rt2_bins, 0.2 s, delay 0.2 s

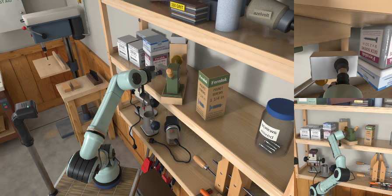R 421 -368 1605, 85 -46 -27, 40 88 -24, 0. Camera -533 -572 2136, 79 23 -56, 24 -97 -7

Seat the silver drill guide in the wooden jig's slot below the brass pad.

0 128 128 128 129 128 128 255
